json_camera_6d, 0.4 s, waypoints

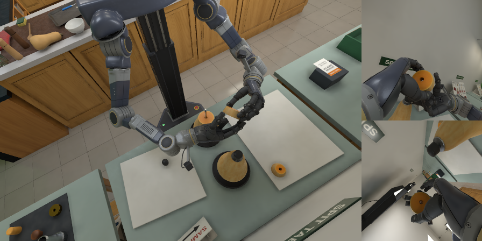R 168 -3 560, 54 -64 -54, 82 24 53, 82, tips 14 -2 124, 24 95 125, 6 95 125, -10 40 62, -22 40 56. L 176 -27 556, -70 72 0, -35 -34 87, 61, tips 15 -8 125, 24 -82 125, 6 -85 125, -10 -42 56, -22 -41 51. Base. Camera 866, -14 -48 -87
{"right": {"position": [0.168, -0.003, 0.560], "rotation": [0.209, 0.728, -0.653, 0.817, 0.238, 0.526], "gripper": 0.082, "thumb": [0.014, -0.002, 0.124], "index": [0.024, 0.095, 0.125], "middle": [0.006, 0.095, 0.125], "ring": [-0.010, 0.040, 0.062], "little": [-0.022, 0.040, 0.056]}, "left": {"position": [0.176, -0.027, 0.556], "rotation": [-0.626, -0.608, -0.488, -0.348, -0.343, 0.873], "gripper": 0.061, "thumb": [0.015, -0.008, 0.125], "index": [0.024, -0.082, 0.125], "middle": [0.006, -0.085, 0.125], "ring": [-0.010, -0.042, 0.056], "little": [-0.022, -0.041, 0.051]}, "base": [0.000, 0.000, 0.000]}

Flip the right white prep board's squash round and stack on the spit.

{"right": {"position": [0.135, 0.039, 0.590], "rotation": [0.249, 0.639, -0.728, 0.737, 0.362, 0.570], "gripper": 0.082, "thumb": [0.015, -0.003, 0.124], "index": [0.024, 0.095, 0.125], "middle": [0.006, 0.095, 0.125], "ring": [-0.010, 0.040, 0.065], "little": [-0.022, 0.040, 0.058]}, "left": {"position": [0.174, -0.026, 0.562], "rotation": [-0.649, -0.589, -0.481, -0.304, -0.379, 0.874], "gripper": 0.046, "thumb": [0.016, -0.031, 0.122], "index": [0.023, -0.072, 0.124], "middle": [0.006, -0.073, 0.123], "ring": [-0.010, -0.042, 0.056], "little": [-0.022, -0.041, 0.051]}, "base": [0.000, 0.000, 0.000]}
